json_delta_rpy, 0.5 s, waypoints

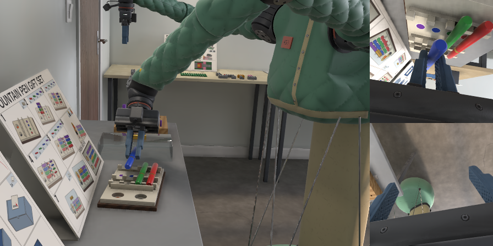R 551 -632 305, 0 0 -100, -34 -94 0, 110. L 771 168 77, 32 63 -71, -89 45 0, 14. Camera 1089 1123 422, -42 -87 -25, -91 42 5

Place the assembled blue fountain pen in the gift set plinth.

{"right": {"position": {"x": -0.5, "y": -0.5, "z": -0.2}}, "left": {"position": {"x": 0.2, "y": 2.8, "z": -3.9}, "rotation": {"roll": -0.1, "pitch": 0.0, "yaw": -0.1}, "grip": 0.00}}
